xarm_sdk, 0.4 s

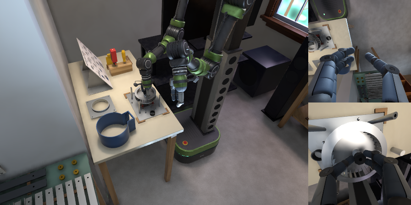R 481 5 915, -2 -29 -96, -3 -96 29, 21, tips 0 -20 145, 12 17 146, -12 18 146. L 483 421 1209, 0 0 -100, 23 97 0, 25, tips 0 22 146, 12 -20 147, -12 -20 147. Base. Camera 852 984 1867, -29 -64 -71, -91 40 1
right.set_servo_cartesian([481.0, 4.7, 914.7, 163.1, 0.4, -2.1])
right.set_gripper_position(139)
right.move_thumb(0.0, -20.4, 144.7)
right.move_index(11.5, 16.7, 146.2)
right.move_middle(-11.5, 17.9, 145.7)
left.set_servo_cartesian([483.2, 421.4, 1209.4, -179.9, 0.1, 166.7])
left.set_gripper_position(168)
left.move_thumb(0.0, 21.7, 146.0)
left.move_index(11.5, -20.2, 146.9)
left.move_middle(-11.5, -20.4, 146.6)
base.move(0.0, 0.0, 0.0)

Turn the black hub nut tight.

right.set_servo_cartesian([483.3, 3.9, 915.2, 163.3, 0.1, -48.5])
right.set_gripper_position(39)
right.move_thumb(0.0, -9.7, 140.5)
right.move_index(11.5, 7.7, 143.1)
right.move_middle(-11.5, 9.7, 142.8)
left.set_servo_cartesian([483.1, 420.9, 1209.5, -180.0, 0.1, 166.7])
left.set_gripper_position(169)
left.move_thumb(0.0, 22.4, 145.8)
left.move_index(11.5, -20.1, 146.9)
left.move_middle(-11.5, -21.0, 146.6)
base.move(-0.1, 0.0, 0.0)
